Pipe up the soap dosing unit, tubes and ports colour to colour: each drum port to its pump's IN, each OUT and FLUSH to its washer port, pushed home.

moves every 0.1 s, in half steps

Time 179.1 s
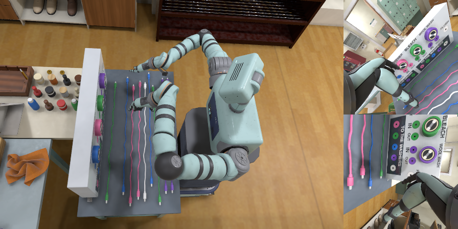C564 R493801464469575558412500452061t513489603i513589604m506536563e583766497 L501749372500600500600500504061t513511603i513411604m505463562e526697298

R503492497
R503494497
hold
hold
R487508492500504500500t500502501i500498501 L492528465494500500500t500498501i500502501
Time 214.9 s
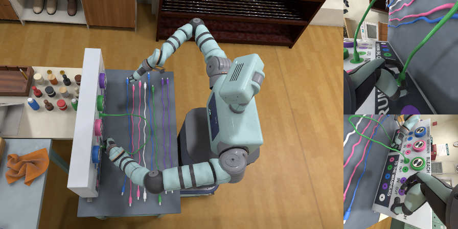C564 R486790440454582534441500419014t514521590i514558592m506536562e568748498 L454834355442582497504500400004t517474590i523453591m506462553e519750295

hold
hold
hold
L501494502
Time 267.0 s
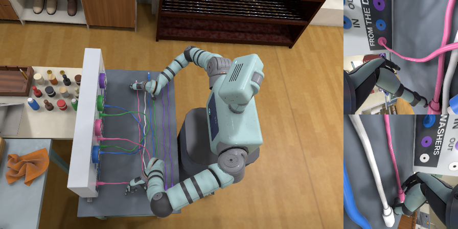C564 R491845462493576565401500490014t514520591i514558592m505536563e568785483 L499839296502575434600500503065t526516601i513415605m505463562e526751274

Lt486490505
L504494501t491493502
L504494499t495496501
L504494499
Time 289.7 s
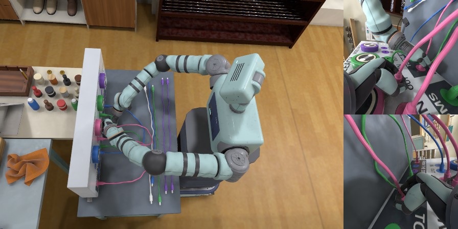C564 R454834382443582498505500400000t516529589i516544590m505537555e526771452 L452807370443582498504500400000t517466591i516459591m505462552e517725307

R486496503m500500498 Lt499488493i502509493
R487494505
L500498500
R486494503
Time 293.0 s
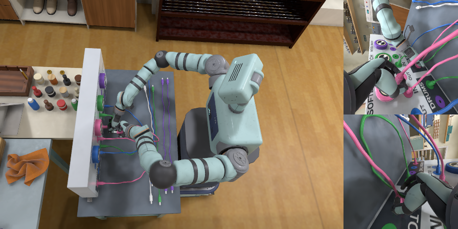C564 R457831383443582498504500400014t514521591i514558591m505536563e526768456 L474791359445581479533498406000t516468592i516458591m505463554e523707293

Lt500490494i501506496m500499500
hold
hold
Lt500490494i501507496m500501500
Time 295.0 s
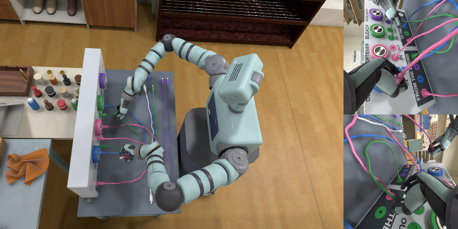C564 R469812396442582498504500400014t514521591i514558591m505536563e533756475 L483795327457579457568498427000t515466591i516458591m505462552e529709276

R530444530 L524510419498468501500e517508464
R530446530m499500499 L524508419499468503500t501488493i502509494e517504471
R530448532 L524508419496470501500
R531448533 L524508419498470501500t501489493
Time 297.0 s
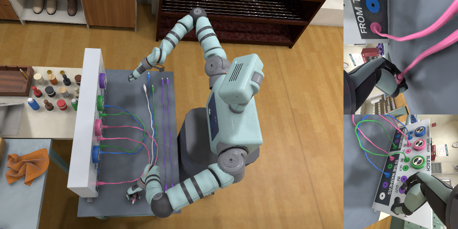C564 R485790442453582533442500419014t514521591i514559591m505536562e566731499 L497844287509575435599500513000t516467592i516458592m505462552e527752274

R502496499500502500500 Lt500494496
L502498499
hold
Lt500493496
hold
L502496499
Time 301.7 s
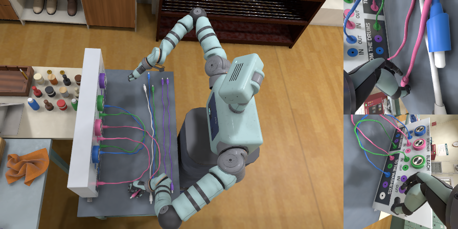C564 R485790443454582534441500419014t514521591i514559591m505536562e566731498 L496843296464576445584500446017t513481601i514439602m505463554e534750262

L508500497500512500500e514504485
L509500497500518500500e518502479
L511502494500520500500
L509504495500518500500
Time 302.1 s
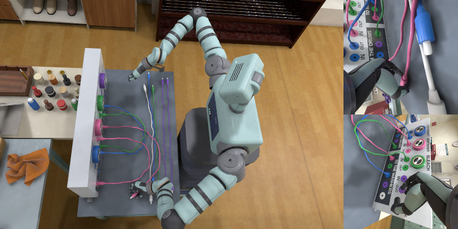C564 R486790443453582534441500419014t514521591i514559591m505536562e566731498 L497843295457575450576500435015t513479600i513440602m505462553e537749259

L509506495500516500500e510500488
L509508497499514498500i501501500e512504487
L509508495501512497500e512504487
L507508495501508497500e508504493
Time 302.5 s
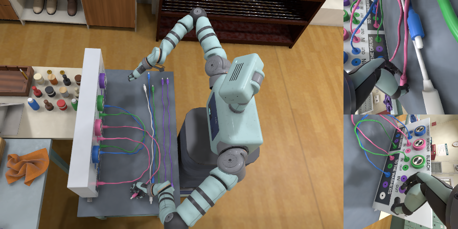C564 R486790443453582534441500419014t514521591i514559591m505536562e566731498 L498844295453575454570500429015t513478600i512439602m505462553e539749256

Lt501502501
hold
L505510496
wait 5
L506506494
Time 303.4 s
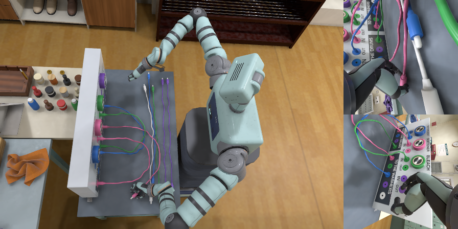C564 R486790443453582534441500419014t514521591i514559591m505536562e566731498 L498844295452575455569501428015t512478600i512439602m505462553e540749255

L507502491
hold
L504502494
hold
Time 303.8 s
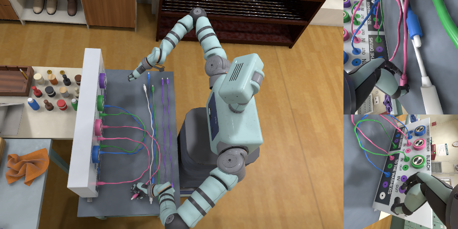C564 R485790443454582534441500419014t514521591i514559591m505536562e566731498 L499843295452575455569500428016t513479601i513438603m505462553e540749255

hold
L503502497
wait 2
L503502497500500500500
L503494497
L502484499
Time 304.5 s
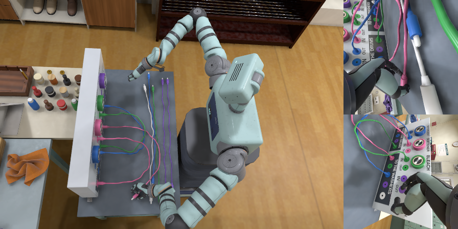C564 R485790443454582534441500419014t514521591i514559591m505536562e566731498 L499843294452575455569500427016t513479601i513439603m505462553e540748254

L501470502
L501462504
L501472502t500519499i499486494m500501510
Lt500518497
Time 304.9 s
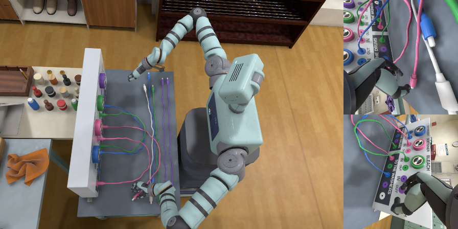C564 R485790442453582534441500419014t514521591i514559591m505536562e566731498 L499837295452575455569500428020t513483602i514438601m505463555e541744253

Lt499514496i499489494
Lt499502494i499499494
Lt500497493i500503495
Lt500495493i500504496
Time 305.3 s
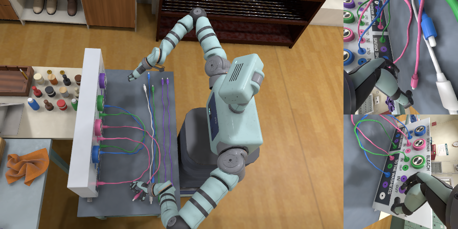C564 R485790442454582534441500419014t514521591i514559591m505536562e566731498 L499837295452575455569500428035t513494595i513430593m505463563e541744253

Lt500493495i500506498
L505500496500494500500t501489498i501510500
L508502493500488500500t501489499i500505500
L510504492t501496499i501505500
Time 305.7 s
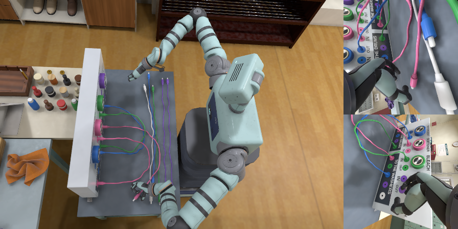C564 R485790443454582534441500419014t514521591i514559591m505536562e566731498 L499838294455575453572500431020t514484591i514439591m505463563e542745253

L510504492t500499500i500503500
L506504494
L503504497t500499500
L502504499i500501500
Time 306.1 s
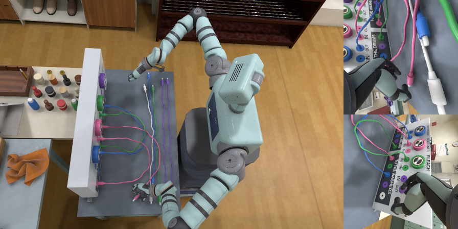C564 R485790442454582534441500419014t514521591i514559591m505536562e566731498 L500839293455575452573500431017t514482591i514442591m505463563e542746252

L502506499t500496499i501505499m500500498
L502506499t500498500i500501500m500500499
L502506499t500497499i500502499
L501508502t500499500i499498500m500500501
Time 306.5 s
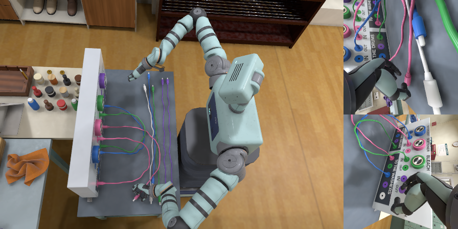C564 R485790443454582534441500419014t514521591i514559591m505536562e566731498 L500841293455575452573500431013t514479590i514444591m505463561e542748253

L501510502
L502512499
L504512499
L502510499
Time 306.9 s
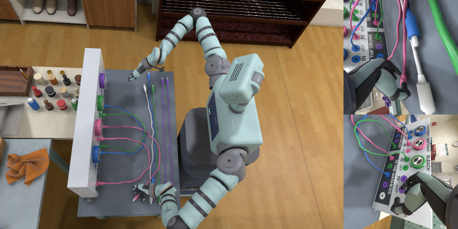C564 R485790443454582534441500419014t514521591i514559591m505536562e566731498 L500844293455575452573500431013t514479590i514442591m505463562e542750253

L502508499
hold
hold
hold
L504498499t501495500i501504500
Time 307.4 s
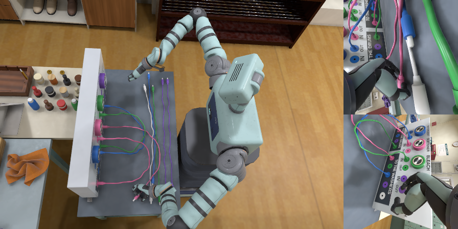C564 R485790443454582534441500419014t514521591i514559591m505536562e566731498 L500845293455575452573500431013t514479590i514443591m505463562e542751254

L505500496e497498503
L505500496i501504500
Li500504501
Li500504501
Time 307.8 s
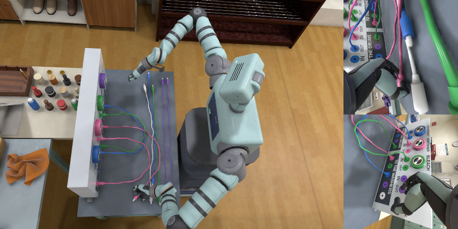C564 R486790443454582534441500419014t514521591i514559591m505536562e566731498 L501845293455575452573500431007t514474590i515446591m505463562e542751254

Lt500498500i500504500
Lt500502500i500501500
Lt501498499i501504498m500500499
Lt501493497i502508496m500500497
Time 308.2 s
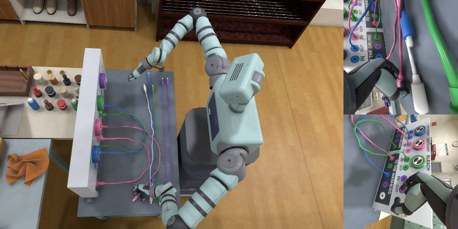C564 R485790443454582534441500419014t514521591i514559591m505536562e566731498 L501845293455575452573500431005t514474590i515449591m505463562e542751254

L504498499t501490495i502510495
L502492499m500500497
L501482502t501492497i501508497m500500497
L501468504t501496499i500504499
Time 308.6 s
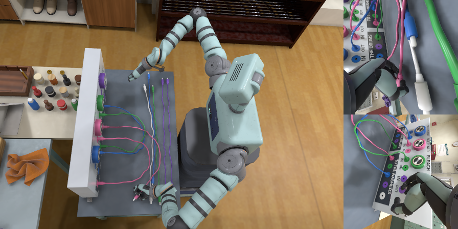C564 R485790442454582534441500419014t514521591i514559591m505536562e566731498 L501843293455576452573500431003t514472589i516450591m505463558e542750253

L501460504t501497500m500500497
L503472501
Lm500500498
L502496499i501504498m500500498
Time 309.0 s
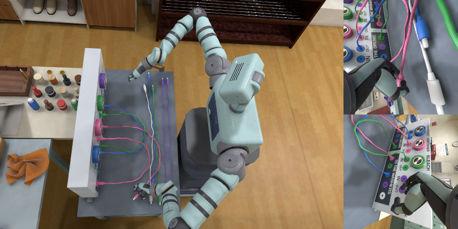C564 R486790443454582534441500419014t514521591i514559591m505536562e566731498 L501839293455575452573500431004t515473590i515450591m505463555e543746252

hold
L500490500
L499450503500508500500t501494498i501505499m500499499e502456493
L500410506501514497500e519424476
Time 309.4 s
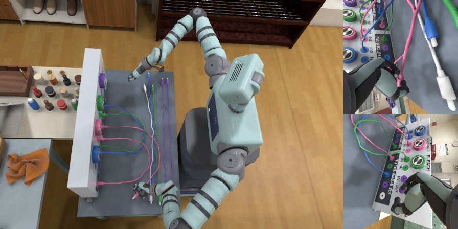C564 R485790442454582534441500419014t514521591i514559591m505536562e566731498 L501831294453576454570500428004t515473590i516450592m505463553e543742251

L499392509501518497500i500506498m500499499e539416467
L498390511501520497500t501493497i501507496e542416474
L492396526501520497500t500492496i501508495e530418489
L487410547501522497500t501491496i502509495e508432506
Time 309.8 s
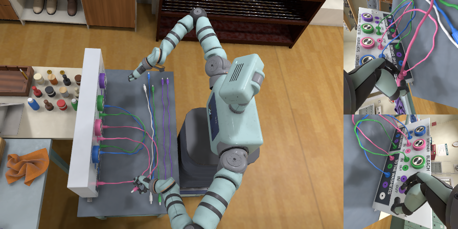C564 R486790442453582534441500419014t514521591i514559591m505536562e566731498 L500811298449577461560499420004t515473590i515450592m505462553e551724246

L479434571501522497500t501490496i502510495e474450528
L475458590501520497500t501489495i502511494e449474546
L472472599501518497500e437484556
L473478601501518497500e435486568
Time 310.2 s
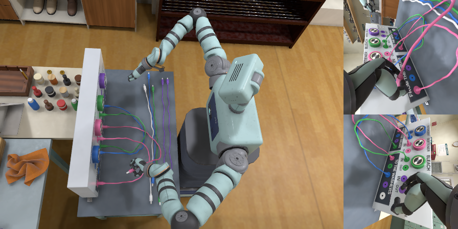C564 R485790443454582534441500419014t514521591i514559591m505536562e566731498 L493800319445578471545498411003t515472590i515451591m505462553e542716255

L474478601504520499500t501493497i501507496e442482570
L476480600504520499500t501496499i501505498e447482577
L474478601502520499500t501495498i501506497e453484576
L474480601501518497500t501493497i501507496e459486576
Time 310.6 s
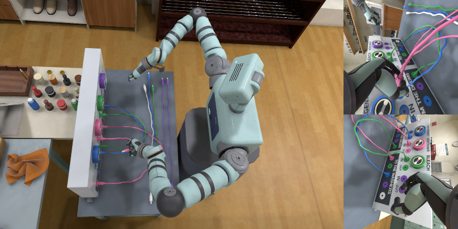C564 R486790443454582534441500419014t514521591i514559591m505536562e566731498 L487797342443580480531499405004t515473590i515450592m505462553e530712272

L474480599501518497500t501491496i501508496e465488581
L469482598502520499500i502509495e471484580
L458496590504522499500t502489495i502510495
L444510575503522497500
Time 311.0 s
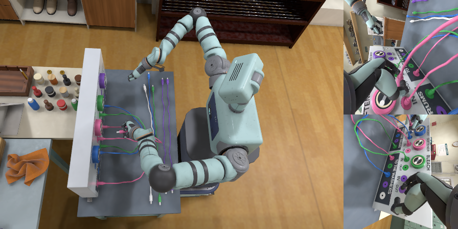C564 R485790443454582534441500419014t514521591i514559591m505536562e566731498 L480795362442581488518499402003t514472590i515451591m505462553e523710290

L431532550503520497500t502489495i502511494
L420546527502518499500
L427540509502512499500
L442524499502506499500
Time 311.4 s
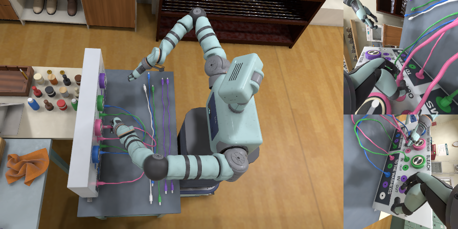C564 R485790443454582534441500419014t514521591i514559591m505536562e566731498 L462804371443582497505500400003t514472590i516451591m505462553e518719301

L468508494501502502500
hold
L502498495t501490496i501509495
Lt501494498i500506497
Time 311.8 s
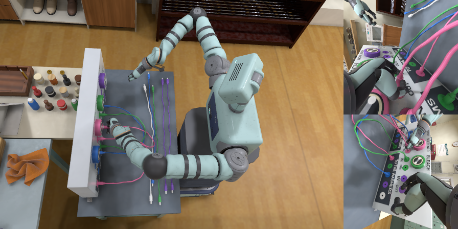C564 R486790443453582534441500419014t514521591i514559591m505536562e566731499 L459805370443582497504500400003t514472590i515451591m505462553e518721303

L501498497t501495498i501505498
hold
L501498497
L501498497
hold
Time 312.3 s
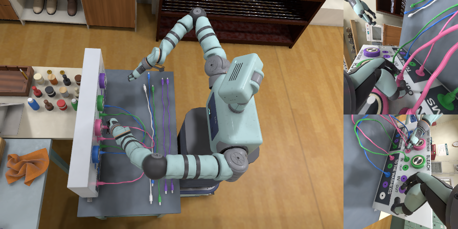C564 R485790443454582534441500419014t514521591i514559591m505536562e566731498 L459805370443582497505500400004t514473590i515450592m505462553e518721303

hold
L495500498
L489504498
L489504498
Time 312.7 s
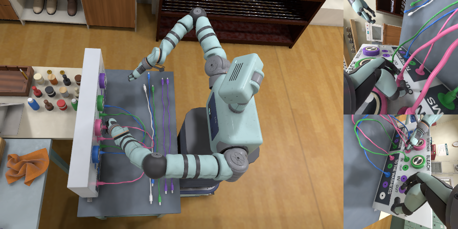C564 R485790443454582534441500419014t514521591i514559591m505536562e566731498 L457806370443582497505500400004t514473590i515450592m505462553e517722304

L490500497
L492496496
L492496496
L495496498
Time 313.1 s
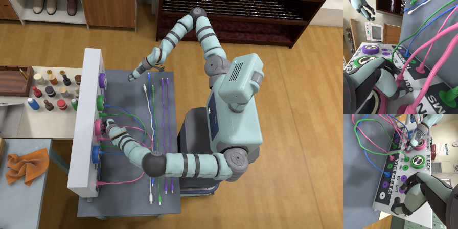C564 R486790443453582534441500419014t514521591i514559591m505536562e566731498 L455806370443582497505500400004t515473590i515451592m505462553e517723305

Lt502494498
Lt502493498i501507497
Lt501492497i501508496
Lt501490496i501509495
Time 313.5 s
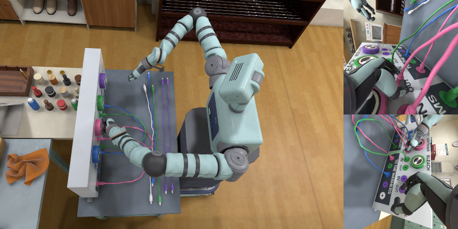C564 R486790443454582534441500419014t514521591i514559591m505536562e566731498 L455806370443582497505500400004t515473590i515451591m505462553e517723305

L499496498t501489495i502510494
L497494499t501488495
L495492498i502510495
L494494496
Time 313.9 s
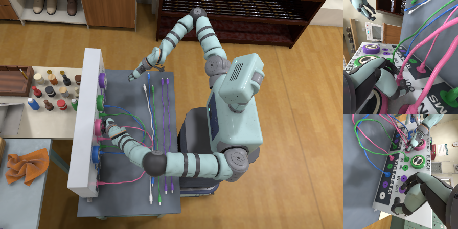C564 R486790443453582534441500419014t514521591i514559591m505536562e566731498 L454805370443582497505500400003t515472590i515451591m505462553e517723306

L492498496
L490500495
hold
L495498498
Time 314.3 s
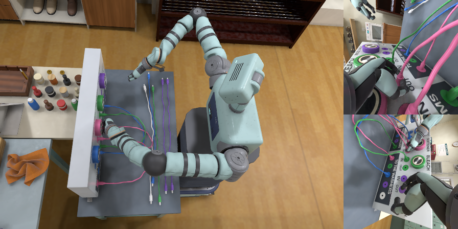C564 R486790443454582534441500419014t514521591i514559591m505536562e566731498 L453806370443582497504500400003t515472590i516451591m505462553e517723306

L495496498
hold
hold
L496496495
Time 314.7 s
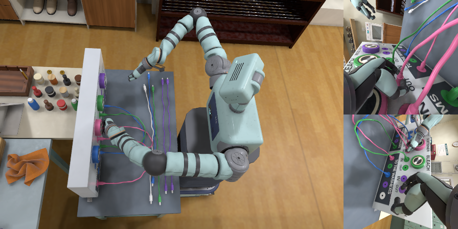C564 R486790443453582534441500419014t514521591i514559591m505536562e566731498 L453806370443582497504500400003t516472590i516451591m505462553e517724306

hold
hold
L499496498t500492496i501508496
L503496497t500497499i500503499
L505496496t500501500i500499500
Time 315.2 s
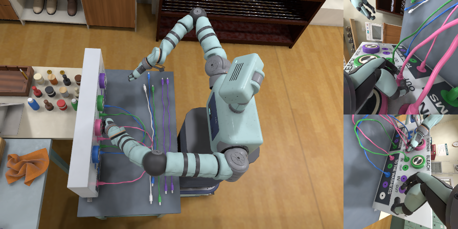C564 R485790443454582534441500419014t514521591i514559591m505536562e566731498 L454806370443582497505500400004t515472590i515451591m505462553e517723306

L508494497t500501500i500499500
L514492497t500502500i500499500
L518492498t500502500i500498500
L519492500t500505501i500495500m500500501
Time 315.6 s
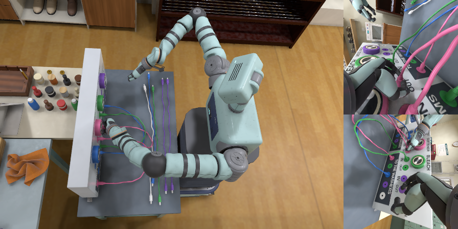C564 R485790443454582534441500419014t514521591i514559591m505536562e566731498 L455805370443582497505500400007t515475590i515448592m505462553e517722304

L516492498t499504500i499494500m500501505
Lt499502500i499496500m500502506
Lm500501506
Lm500500505
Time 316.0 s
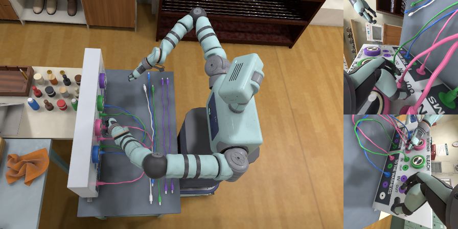C564 R485790443454582534441500419014t514521591i514559591m505536562e566731498 L457804370443582497505500400013t514478590i514443592m505464559e518721303

hold
hold
Lm500500501
L504496499
L506496498
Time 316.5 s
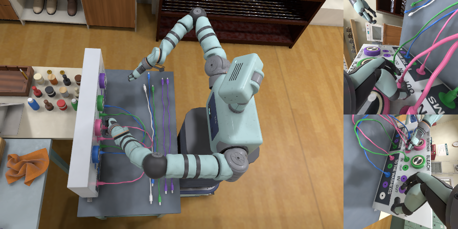C564 R485790443454582534441500419014t514521591i514559591m505536562e566731498 L457804370443582497505500400013t514478590i514443592m505464562e518721303

hold
hold
L499498498t500497500i500503500
L499498496t501495500i501505500
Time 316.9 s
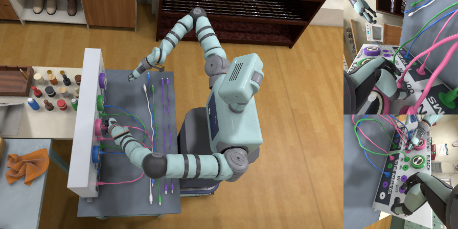C564 R485790443454582534441500419014t514521591i514559591m505536562e566731498 L457804370443582497505500400011t514477590i514444592m505464562e518721303

hold
L501498497t500497500i500505500
Li500505500
Lt500499500i501505500
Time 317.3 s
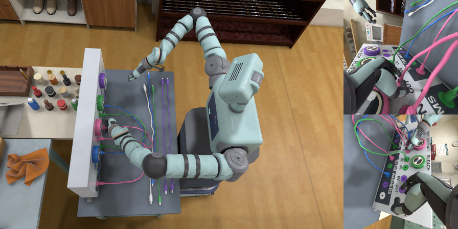C564 R485790443454582534441500419014t514521591i514559591m505536562e566731498 L457805370443582497505500400004t515473591i515449592m505464562e518721303

Lt500498500i501505500
Lt500497500
Lt500496500i500499500
Lt500500499i500502499
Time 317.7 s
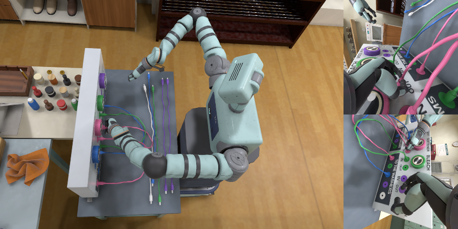C564 R485790443454582534441500419014t514521591i514559591m505536562e566731498 L457805370443582497505500400001t515471591i516452592m505464562e518721303

L501496497t500498498i500505497m500500499
L500494500t501494496i502509495m500500497
L497496499t501492496i502510494
L492498496t501491496m500500497
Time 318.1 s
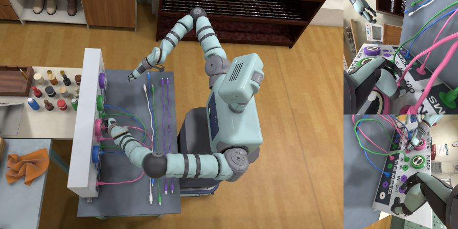C564 R486790443454582534441500419014t514521591i514559591m505536562e566731498 L457804370443582497505500400001t516472590i517454592m505463560e518721304

L490498495m500500497
L485496495
L481498494m500500497
L478500493
